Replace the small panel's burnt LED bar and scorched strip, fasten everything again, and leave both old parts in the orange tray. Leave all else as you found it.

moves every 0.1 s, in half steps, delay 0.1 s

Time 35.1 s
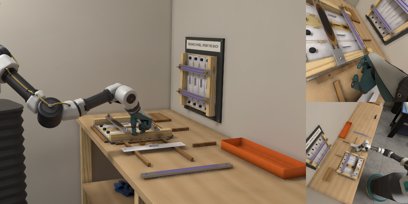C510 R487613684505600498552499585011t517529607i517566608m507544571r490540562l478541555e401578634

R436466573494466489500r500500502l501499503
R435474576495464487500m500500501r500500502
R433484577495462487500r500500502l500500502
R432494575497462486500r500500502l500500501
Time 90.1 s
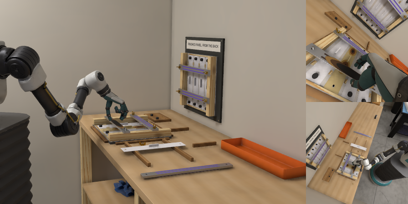C510 R457605731500600500593500536042t515518624i524575625m507575625r490540566l479539559e410596657

R497498499
hold
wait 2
R498508501
R498520501
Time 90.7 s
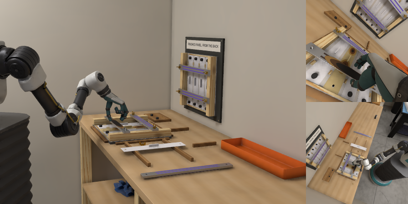C510 R458606731500600500593500536042t515518624i524575625m507575625r490540566l479539559e410596656

R497526499
R497520499
R497512499
hold
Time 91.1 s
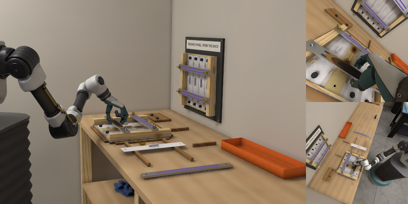C510 R458610731500600500593500536042t515518624i524575625m507575625r490540566l479539559e409598655

hold
Rt500505500i500495500m499495500
hold
Ri500495500m500495500
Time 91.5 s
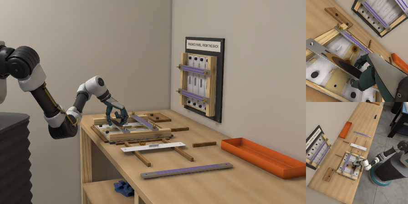C510 R458611731500600500593500536040t515519624i524574625m507575625r490540566l479539559e409598654

Rt500504500i500495500m500495500
Ri500495500m500495500
Rt500503500i500495500m500495500
Rt500504500i500499500m500501500
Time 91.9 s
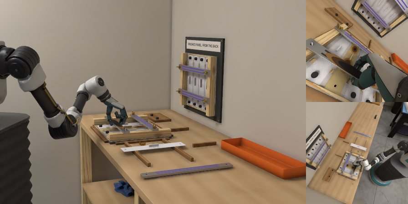C510 R458611731500600500593500536030t515524624i524569625m506569625r490540566l479539559e409598654

Rt501506499i499496499m500497499r500500499
Rt502520494i499490497m500490496r500500497l500500498
Rt503531488i498483494m499483493
Rt504534486i498481493m499482492r500500497l501500497
R499490498i497481493m499482492r500500497
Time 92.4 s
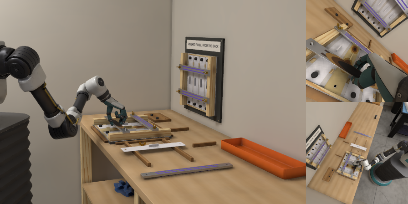C510 R458611731500600500593500536024t515527624i524567625m507567625r490540564l479539558e409598654

R499482498i497481494r500500497l501501497
R497474499r500500497
R497470499r500500497l500500498
R497466499r500500497l500500498
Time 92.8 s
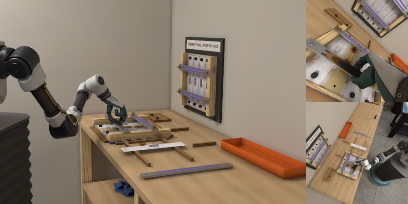C510 R458609731500600500593500536024t515527624i523566625m507566625r490540561l479540555e409597655

R497466499
R497472499
R497482499t503534486r500501498l500501499
R499490498
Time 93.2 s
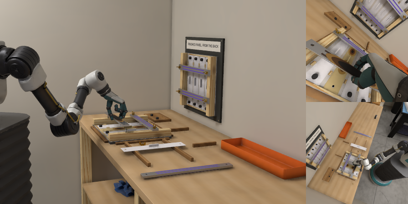C510 R458604731500600500593500536024t515527624i523566625m507566625r490540558l479540553e410596657

hold
Rr499502499l500501499
hold
hold
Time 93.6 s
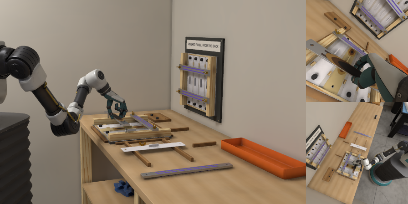C510 R458603731500600500593500536024t515527624i523566625m507566625r490541557l479541552e410596657

R503488497
R512482498499498498500
R533474496501496497500
R549472494502494499500
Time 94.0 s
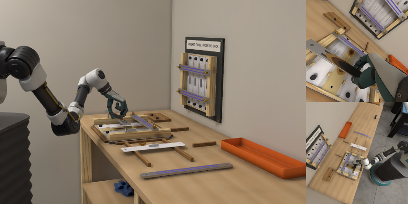C510 R458602731500600500593500536024t515527624i523566625m507566625r490542556l478542551e411595657

R557470491500494500500
R548474492
R535478496500496500500
R520484497
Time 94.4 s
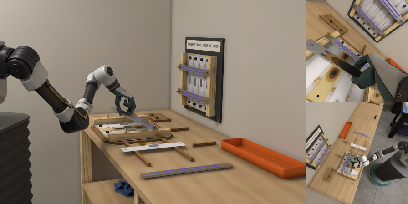C510 R469598730500600500592500540024t515527624i523566625m507566625r490542556l478542551e421591656

R507490497
hold
hold
hold
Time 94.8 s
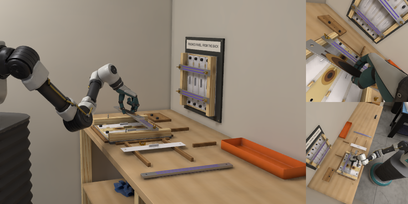C510 R472596730500600500591500541024t515527624i523566625m507566625r490542556l478542551e424589656

B499498499
B497494499
B495489498
B492485496
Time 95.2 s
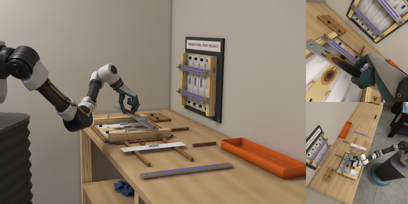C510 R473596729500600500591500541024t515527624i523566625m507566625r490542556l478542551e425589655

B490480495
B488477494
B487473494
B485469493
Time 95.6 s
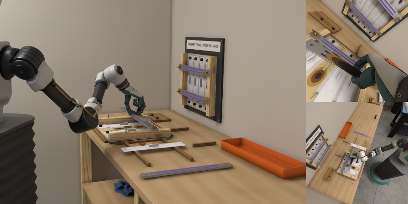C510 R482596722500600500592500539024t515527624i523566625m507566625r490542556l478542551e432589648

B483466492
B481464491
B480461490
B480459490
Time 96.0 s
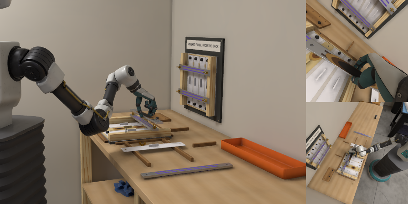C510 R496596710500600500593500537024t515527624i523566625m507566625r490542556l478542551e445589637

B478457489
B478456489
B477455489
B477455489
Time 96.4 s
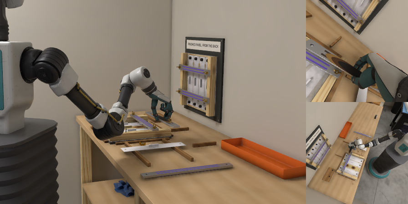C510 R515596693500600500594500534024t515527624i523566625m507566625r490542556l478542551e461589622

B477455489
B478456489
B478456490
B479459490
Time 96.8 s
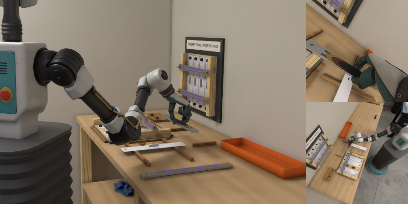C510 R531596677500600500595500532024t515527624i523566625m507566625r490542556l478542551e478589606

B480460490
B481463491
B483465492
B484469492
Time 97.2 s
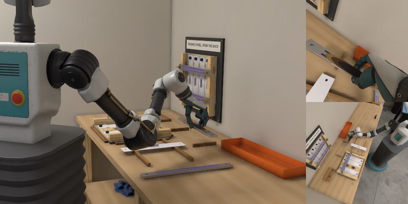C510 R550596658500600500596500529024t515527624i523566625m507566625r490542556l478542551e493589591

B486472493
B488476494
B490479495
B492483496
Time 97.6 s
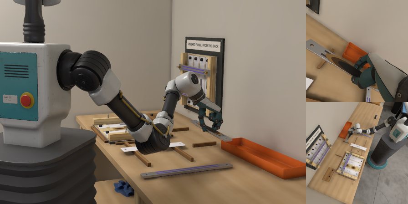C510 R562596646500600500596500527024t515527624i523566625m507566625r490542556l478542551e503589580

B494488497
B496493498
hold
hold
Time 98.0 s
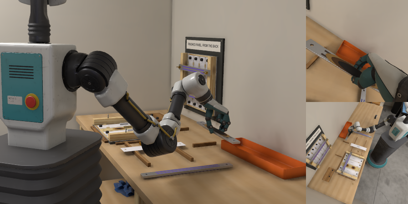C510 R567596640500600500597500526024t515527624i523566625m507566625r490542556l478542551e507589575

hold
hold
hold
hold
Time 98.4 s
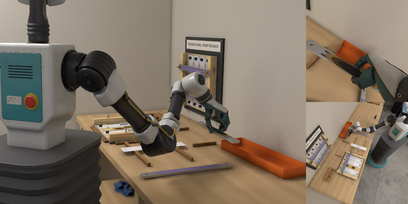C510 R567596640500600500597500526024t515527624i523566625m507566625r490542556l478542551e507589575

hold
hold
hold
R505498496
R519500493500498500500
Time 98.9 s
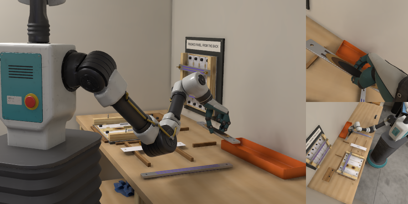C510 R567596640500600500597500526024t515527624i523566625m507566625r490542556l478542551e507589575

R538506488500496500500
R558510483500494500500
R577516477500492500500m499483493r500501500
R588518473502490499500
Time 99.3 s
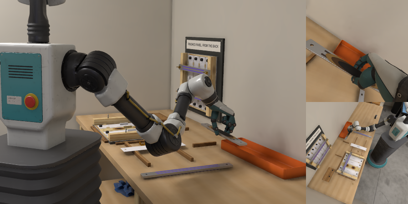C510 R574598638500600500596500528024t515527624i523566625m507566625r490542556l478542551e512587571

R596520472502490499500
R598520472501490497500
R591518474501490497500
R579516477501490497500
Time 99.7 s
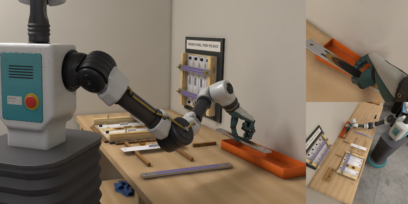C510 R593603633499600500594501535024t515528624i523566625m506566625r490543556l478542551e521580566

R563512480
R548508486500494500500
R531504491
R519498493
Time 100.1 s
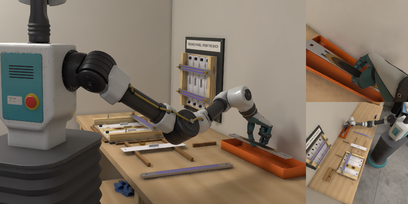C510 R607607630499600500592501539024t515528624i523566625m506566625r490543556l478542551e525574568

R507496495501500497500
hold
hold
hold
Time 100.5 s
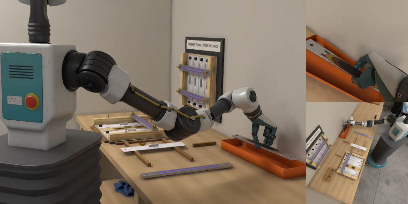C510 R610608629500600500591500540024t515528624i523566625m506566625r490543556l478542551e525573569

hold
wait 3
R493506498
R493518498
R494536500
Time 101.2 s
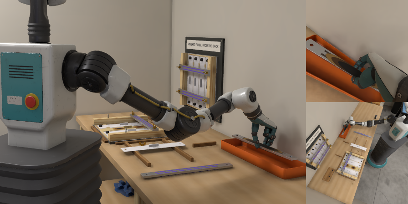C510 R610608629500600500592500540024t515528624i523566625m506566625r490543556l478542551e525573569

R496546500
R496544500
R495532498
R497514499
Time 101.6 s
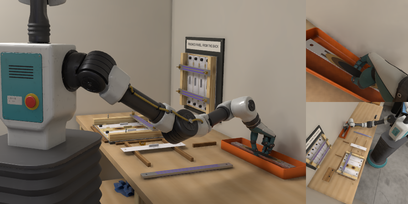C510 R610617629500600500592500540024t515528624i523566625m506566625r490543556l478542551e523575569

R497506499
hold
hold
Rt503526490i499486495m499487495
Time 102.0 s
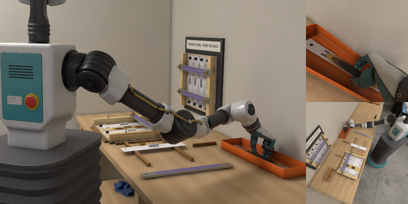C510 R610620629500600500592500540024t515528624i523566625m506566625r490543556l478542551e523576570

Rt501509498i500495499m500495499
Rt500499500i500501500m500501500
Rt500497500i499503500m500503500
Rt500496500i499505500m500505500
Rt500495500i500506500m500506500r500499502l500500503
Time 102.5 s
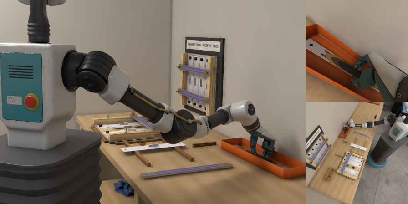C510 R610620629500600500592500540029t514524624i523568625m506569625r490543556l478542551e523576570

Rm500504500r500498506l500499503
R497498497t501498500i501504500m500503500r500499504l501498506
R497494497t501500500i501503500l500499503
R497482497r500500502l500500503
